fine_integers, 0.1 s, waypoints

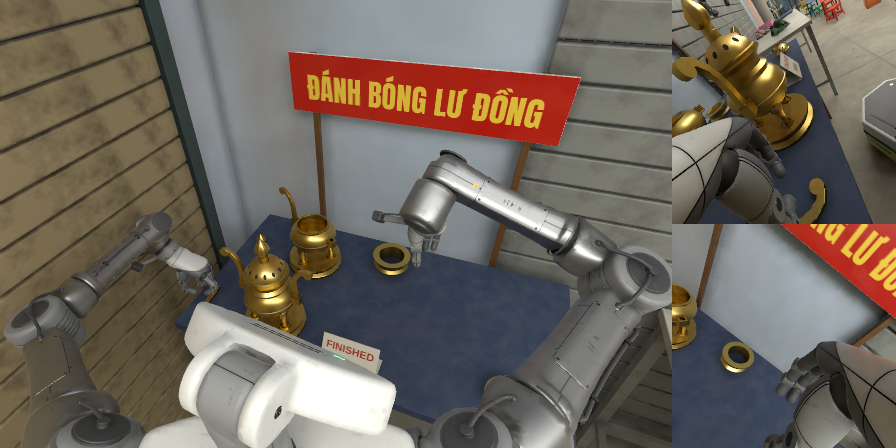R 569 -240 323, 0 0 -100, 94 -34 0, 45, tips 14 20 134, 25 81 135, 7 82 135, -12 82 131. L 671 343 81, -4 -1 -100, 7 100 -1, 10, tips 17 -31 122, 18 -70 123, 7 -47 79, -11 -44 71. Base. Camera -103 -86 944, 78 3 -62, 2 -100 -3
56861,-24012,32293,25693,18047,26,4456,1361,2041,13414,2491,8083,13530,686,8152,13520,-1168,8152,13127,67135,34295,8065,-1166,-31046,132,1045,1657,-3143,12171,1818,-6952,12288,675,-4665,7917,-1070,-4372,7074,0,0,0

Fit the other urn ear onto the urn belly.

56828,-24037,32304,25779,18015,29,4575,1365,1972,13409,2487,8133,13543,683,8125,13495,-1165,8173,13122,68812,35267,3710,-1007,-31408,-61,1121,1666,-3088,12261,1761,-7188,12293,671,-4677,7979,-1069,-4318,7150,-3,0,-1
